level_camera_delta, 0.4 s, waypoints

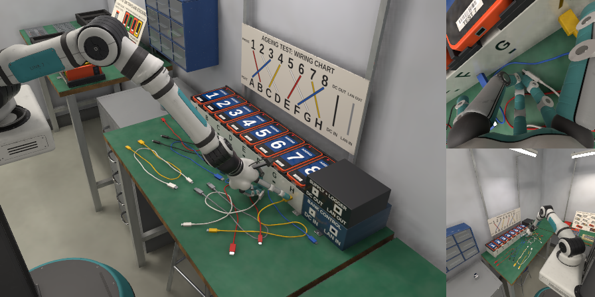R 103 837 996, 50 80 34, -66 60 -45, 0, tips 0 -6 146, 112 -36 130, 6 5 149, -6 4 150, -112 -36 130. Base. Camera 861, -1 57 82, 100 1 0

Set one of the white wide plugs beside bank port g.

R514496492t500505498i489503509m495498496r506495497l510503508 B500500500
